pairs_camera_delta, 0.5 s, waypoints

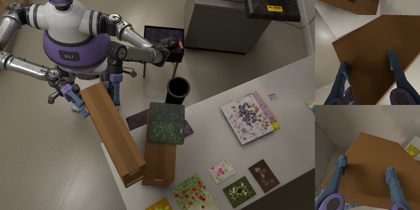R -321 17 1154, 70 67 -26, -6 42 90, 100. L -198 -35 1174, -15 88 45, 45 46 -76, 100. Camera 1671, 9 -40 -91

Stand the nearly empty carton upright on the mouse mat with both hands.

R: position x=+48 y=-36 z=+10 rotation rx=-1.7 ry=-2.0 rz=-6.6 | L: position x=+6 y=-22 z=+6 rotation rx=-3.0 ry=-0.3 rz=-0.7 grip=+1
